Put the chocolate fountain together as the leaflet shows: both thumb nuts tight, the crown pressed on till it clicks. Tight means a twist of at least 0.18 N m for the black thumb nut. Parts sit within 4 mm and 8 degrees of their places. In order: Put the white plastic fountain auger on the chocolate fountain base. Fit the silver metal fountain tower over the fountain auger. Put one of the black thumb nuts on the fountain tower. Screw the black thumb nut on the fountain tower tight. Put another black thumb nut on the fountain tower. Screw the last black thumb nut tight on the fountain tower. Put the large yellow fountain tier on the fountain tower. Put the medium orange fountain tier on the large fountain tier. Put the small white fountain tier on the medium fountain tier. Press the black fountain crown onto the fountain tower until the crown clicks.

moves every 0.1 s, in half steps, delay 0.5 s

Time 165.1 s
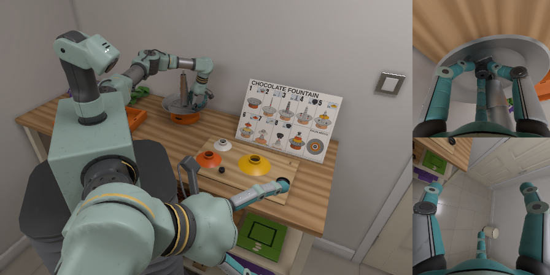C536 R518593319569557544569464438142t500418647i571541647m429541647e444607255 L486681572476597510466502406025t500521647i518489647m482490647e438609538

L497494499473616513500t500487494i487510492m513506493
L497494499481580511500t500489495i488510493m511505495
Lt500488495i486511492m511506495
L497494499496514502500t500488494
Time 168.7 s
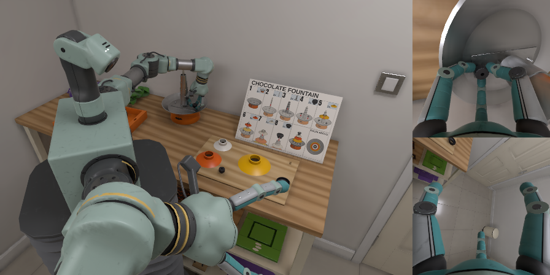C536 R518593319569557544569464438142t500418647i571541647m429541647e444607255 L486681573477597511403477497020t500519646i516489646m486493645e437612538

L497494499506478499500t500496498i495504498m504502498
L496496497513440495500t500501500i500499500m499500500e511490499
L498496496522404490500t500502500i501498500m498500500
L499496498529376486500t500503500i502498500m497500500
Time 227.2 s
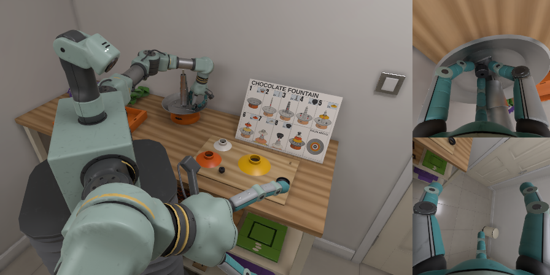C536 R518593319569557544569464438142t500418647i571541647m429541647e444607255 L486681573476597510467502405028t500522646i518489647m481489647e438609538

L497496499471616514500t500485492i485518488m518508490
L497496499480580509500t500484491i486521488m520506489
Lt500483491i488523488m521504489
Li488525488m520502490
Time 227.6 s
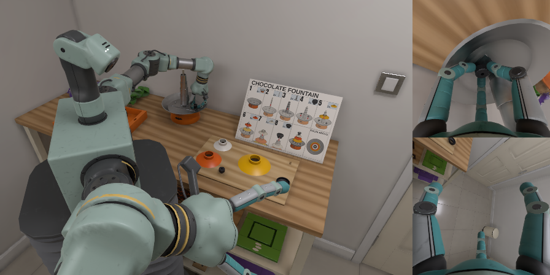C536 R518593319569557544569464438142t500418647i571541647m429541647e444607255 L486681573476597510423488437022t500520647i514487647m484492646e437611538

L496494497500504500500t500483491i488527487m521501490
Li489528487m522500490
Lt500482491
Lt500486493i489521490m515503492
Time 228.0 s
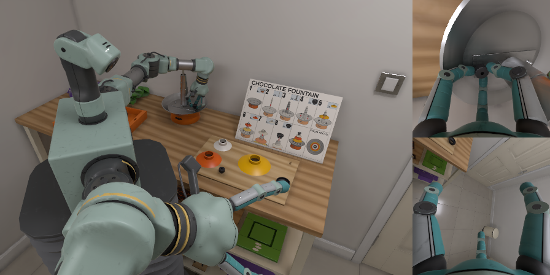C536 R518593319569557544569464438142t500418647i571541647m429541647e444607255 L486682573476597510403477495019t500519646i510484645m485497644e437613538

L496496497501498502500t500495498i496506498m506500498
L496496497503496501500t500501500i501500500m499500500
L496496497504484500500t500502500i502499500m499498500
L497496499507468496500t500503500i503500500m498498500
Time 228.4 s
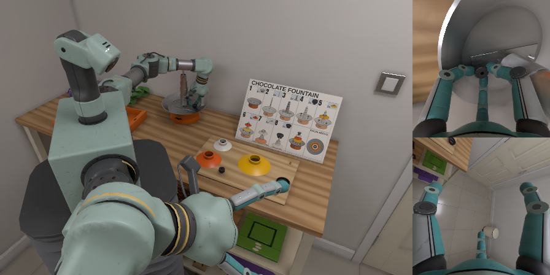C536 R518593319569557544569464438142t500418647i571541647m429541647e444607255 L486681573477597510403477498019t500519646i510485645m485497644e437613538

L497496499514436492500t500503500i503500500e507488501
L499496498524406489500t500502500m498499500
L499496498529384486500i502501500
L499498498529378486500i501501500m499500500
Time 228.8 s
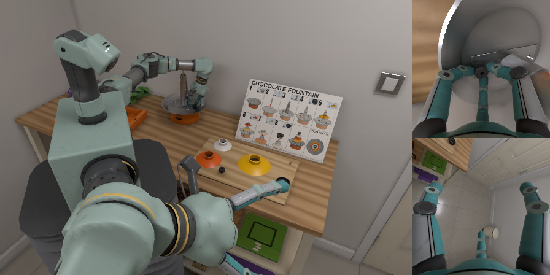C536 R518593319569557544569464438142t500418647i571541647m429541647e444607255 L486681573476597511403477495023t500520646i511482645m483496645e437613538

L497498499529378486500i504502501m498496501
L497498499527388487500t500501500i505503501m498495501
L499496498520422491500i504501501m498494501
Lt500502501i503502501
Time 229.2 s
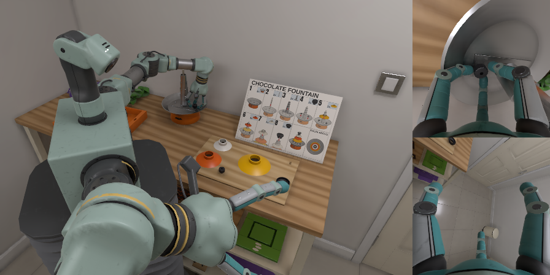C536 R518593319569557544569464438142t500418647i571541647m429541647e444607255 L486681573476597511416485448028t500523646i514482645m481495645e437611538

Li503501501
L497498499500498500500i502501500
Li501501500
L497498499
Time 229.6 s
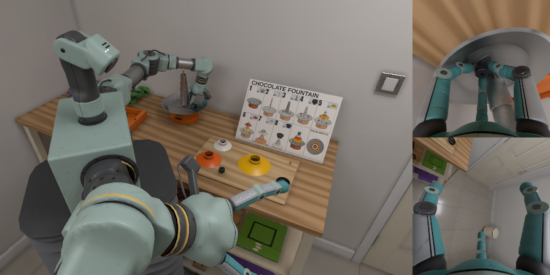C536 R518593319569557544569464438142t500418647i571541647m429541647e444607255 L486681573476597510464501407031t500524646i518485646m479490646e437609538

Lt500495500i498503501m502501501
L497498499500502500500t500494500i493506501m508504501
L497498499498504501500i497503500m503502500
L497498499496512502500t500499500i495504500m505503500
L497500499495524503500t500494498i495504497m505503497
L497498499489546504500t500487494i485509492m515509492
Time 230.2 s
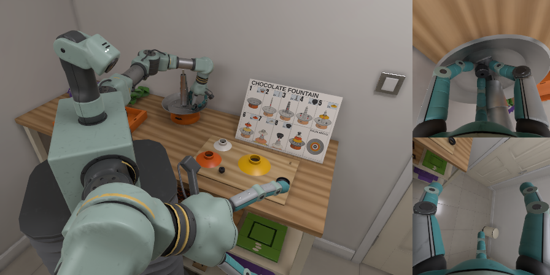C536 R518593319569557544569464438142t500418647i571541647m429541647e444607255 L486681573476597510469503405033t500525647i520487646m479488646e438609538

L496498500483568507500t500479489i477514485m523513485
L496498500480584509500t500479489i478516484m524513484
L497496499478590510500i479518484
L497496499480588509500t500479489i481521484m526509484e505502502
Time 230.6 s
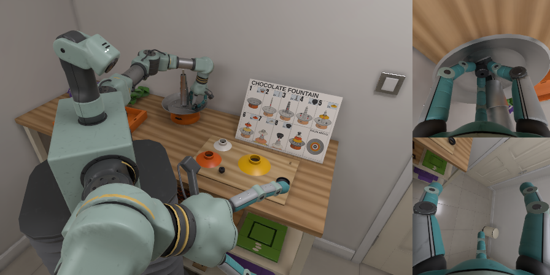C536 R518593319569557544569464438142t500418647i571541647m429541647e444607255 L486681572476597510466501406024t500521647i516490647m483490647e438609538

L496496500481582511500i483523485m528507484
L497494499484570509500i484525485m528505484
L499494498488556507500i485527485m527502486
L499494498491536505500i487530485m527499486
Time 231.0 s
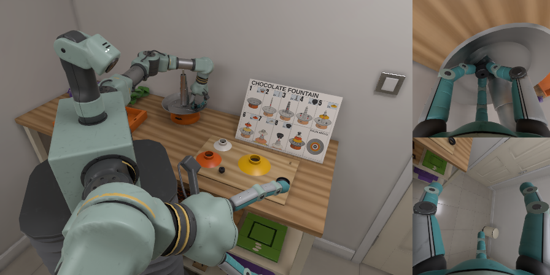C536 R518593319569557544569464438142t500418647i571541647m429541647e444607255 L486681572477597510433491427020t500519646i511487645m484495646e437611538

Li488531485m526498487
L498496496498506501500i489532485m525496488
Lt499481489i489533485m523494489
Lt499481490i489532486m523492490
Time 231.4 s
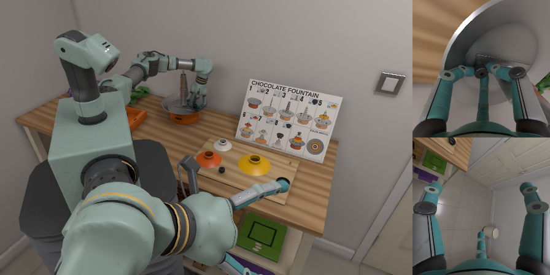C536 R518593319569557544569464438142t500418647i571541647m429541647e444607255 L486682573476597510408481466019t500518646i509484644m485499644e437611538

Lt499486493i490524490m517496493
Lt500495498i495507498m505499498
L499496494503494501500t500501500i501500500m499500500
L499496494504484500500t500502500i502500500m498499500
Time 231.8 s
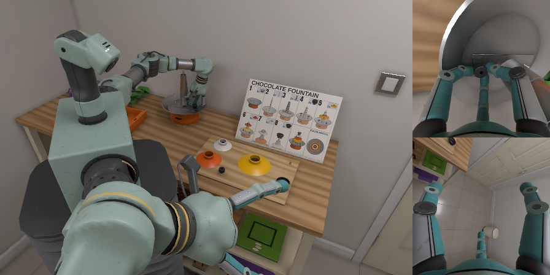C536 R518593319569557544569464438142t500418647i571541647m429541647e444607255 L486681573477597510405479477017t500518646i510484645m487500644e437611538

L500496496508470498500t500503500i504500500m498498500
L500496496511454494500t500504500i504500500m498498500
L499496498514444492500t500505500i507500501m494492501
L499496498514442492500t500503500i507504501m493491501
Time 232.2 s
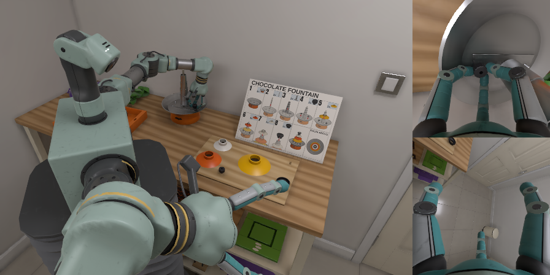C536 R518593319569557544569464438142t500418647i571541647m429541647e444607255 L486681573477597510405480477020t500519646i510482645m485500645e437611538

L497498499511450496500i506505501m496490501
L497498499508466498500m499495501
Li502502501
Li502501501
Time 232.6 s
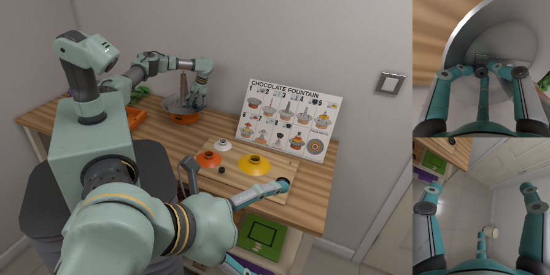C536 R518593319569557544569464438142t500418647i571541647m429541647e444607255 L486681572477597510413484454028t500523646i515482645m481497645e437611538

hold
Li502501500
Lt500497500i497503500m504501500
L499498498500502500500t500490500i496503500m509504500
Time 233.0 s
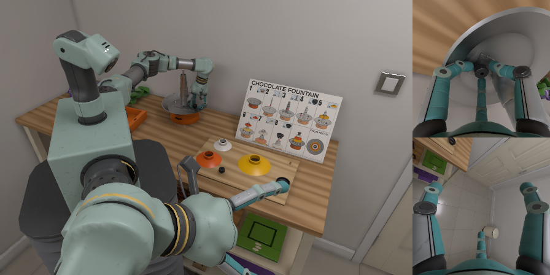C536 R518593319569557544569464438142t500418647i571541647m429541647e444607255 L486681573476597510425488434034t500525646i520487646m478488646e437610538

L499498498498506501500t500496500i495502500m504502500
L499498498496514502500t500501500i498501500m505503500
L498498501494524501500t500495498i494503498m505503498
L498498501490542503500t500486494i485509492m514508492
L497496499485560506500t500482492i479512488m519511488
L497496499483570507500i481513488
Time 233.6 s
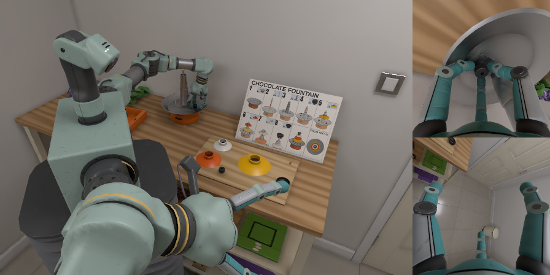C536 R518593319569557544569464438142t500418647i571541647m429541647e444607255 L486681572476597510425488435025t500520647i519489647m484490647e437610538

L497496499483570507500t500483492i482515488m519509489
L497496499486562508500t500481490i482519486m523509486
L497494499488552507500t500478489i481522484m526508484
L498494501493534504500t500478488i481525483m528507483
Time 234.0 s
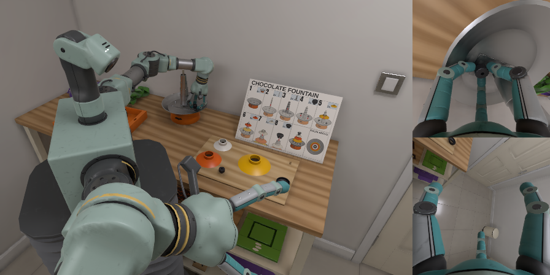C536 R518593319569557544569464438142t500418647i571541647m429541647e444607255 L486681572476597510413484453021t500519646i515488646m486493646e437611538

Li482528483m527505484
Li483529483m526503485
Lt500479489i484530484m525502486
Li485531483m525501486
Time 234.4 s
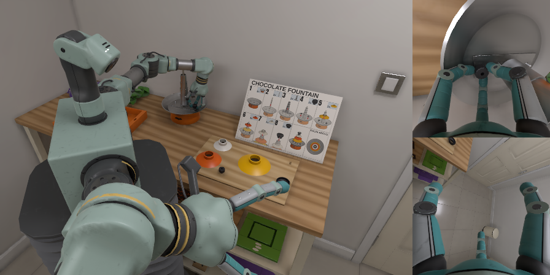C536 R518593319569557544569464438142t500418647i571541647m429541647e444607255 L486682573476597510403477490020t500518646i512484646m485497645e437612538

Lt500484492i486523488m518504490
Lt500495497i495507497m507500497
Lt500501500i501500500m499500500
Lt500502500i502499500m498499500
Lt500503500i503498500m498498500
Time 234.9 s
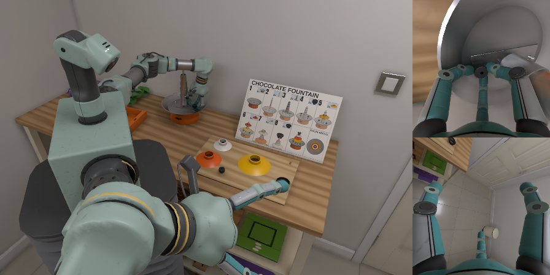C536 R518593319569557544569464438142t500418647i571541647m429541647e444607255 L486681573477597510403477497020t500518646i512483646m486498645e436613538

Lt500504500i504498500m498498500
Lt500506500i506501501m494493501
L497498499t500506500i506504501m495493501
Lt500505500i505505500m496493501
Lt500504500
Li502502500
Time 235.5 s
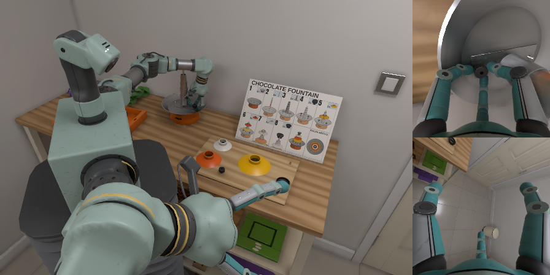C536 R518593319569557544569464438142t500418647i571541647m429541647e444607255 L486681573477597511403477497026t500521646i514482646m483496645e437612538

hold
Lm500499500
L499488498500498500500
L501478497500494500500t500500501
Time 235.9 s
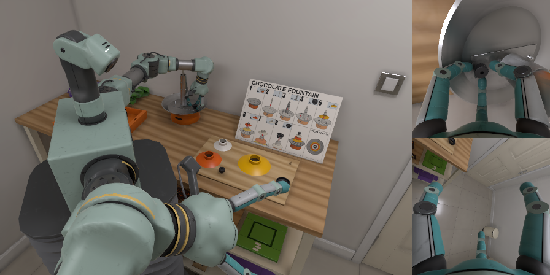C536 R518593319569557544569464438142t500418647i571541647m429541647e444607255 L486681572476597511403477498036t500527646i521485646m478489646e437612538

L504474498504484498500
L504476495507472496500t500498500
L504478495509464495500t500497500
L504478495509462495500
L504478498509462495500
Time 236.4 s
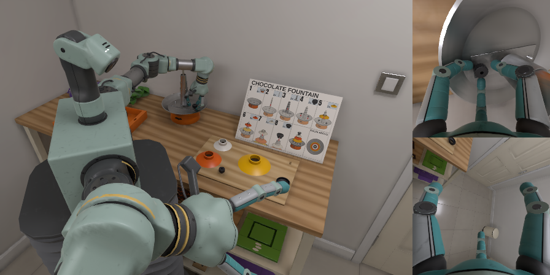C536 R518593319569557544569464438142t500418647i571541647m429541647e444607255 L486680572476596511403476496038t500529646i522487647m478487646e437612538

L505476497509464495500e510480497
L514466492505474497500
L529452482504488498500
L542440461499504498500
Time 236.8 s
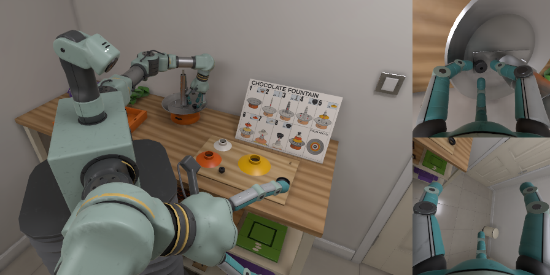C536 R518593319569557544569464438142t500418647i571541647m429541647e444607255 L487676572476597510405479478036t500526647i522487647m478487646e437610538

L549440439497518495500
L547454410493528492500
L537474388492534490500
L527494375491538491500
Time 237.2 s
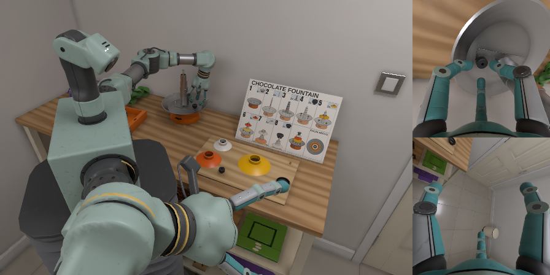C536 R518593319569557544569464438142t500418647i571541647m429541647e444607255 L490671571477597510410482461036t500526647i522487647m478487646e439606537

L523502371490538490500
L522508369490538490500
L520512370490536490500
L519512369490538490500
